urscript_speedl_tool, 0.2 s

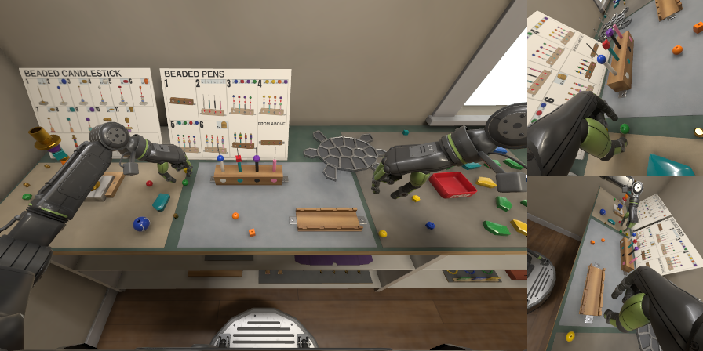R 278 394 281, -1 100 -2, -94 0 35, 12, tips 15 28 124, 15 66 126, 6 44 74, -10 40 66, -21 39 59. L -265 523 432, 0 100 0, -86 0 -50, 20, tips 15 -23 124, 15 -71 125, 6 -44 74, -10 -40 66, -21 -40 59. Base. Head 0 50. Camera 564, 0 77 64, 100 0 0

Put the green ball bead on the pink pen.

speedl(in_tool([0.000, 0.000, 0.000, 0.00, 0.00, 0.00]), a=5) # right
rq_move(223) # right
set_thumb([0.000, 0.000, 0.000]) # right
set_index([0.000, 0.000, 0.000]) # right
set_middle([0.000, 0.000, 0.000]) # right
set_ring([0.000, 0.000, 0.000]) # right
set_little([0.000, 0.000, 0.000]) # right
speedl(in_tool([0.000, -0.005, -0.002, 0.00, 0.00, 0.00]), a=5) # left
rq_move(204) # left
set_thumb([0.000, 0.000, 0.000]) # left
set_index([0.000, 0.000, 0.000]) # left
set_middle([0.000, 0.000, 0.000]) # left
set_ring([0.000, 0.000, 0.000]) # left
set_little([0.000, 0.000, 0.000]) # left
set_base([0.000, 0.000, 0.00])
set_head([0.00, 0.00])
